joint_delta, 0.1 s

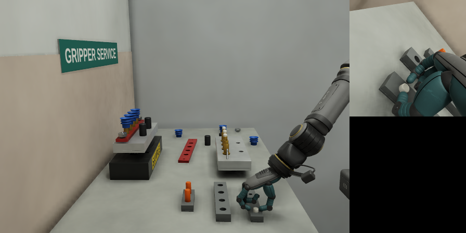R joints -39 27 -5 106 -61 24 87, 508 242 14, 8 0 -100, 100 0 8, 10, tips 14 24 90, 14 55 91, 6 37 62. Torso joints 488. Base. Camera 626 1023 413, 9 -98 -20, -100 -9 -3

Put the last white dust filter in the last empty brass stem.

R499501499500499499502496t501504501i501495501m500500500 B500500500
